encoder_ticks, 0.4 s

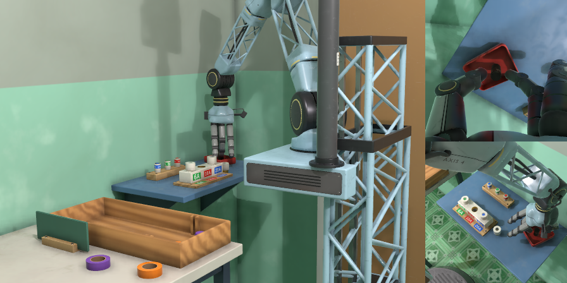R joints 43 30 19 114 -15 39 -142, 590 -270 56, 1 0 -100, -62 78 0, 35, tips 0 -30 176, 30 111 168, 0 28 178, -30 113 166. Torso joints 462. Base. Camera -644 1536 444, 57 -81 -16, -82 -57 -2
2534,2387,2268,3342,1878,2487,428,35,0,-30,176,30,111,168,0,28,178,-30,113,166,462,0,0,2048

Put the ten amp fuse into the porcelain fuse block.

2538,2353,2284,3335,1895,2526,424,37,0,-30,176,30,120,161,0,30,178,-30,125,157,462,0,0,2048
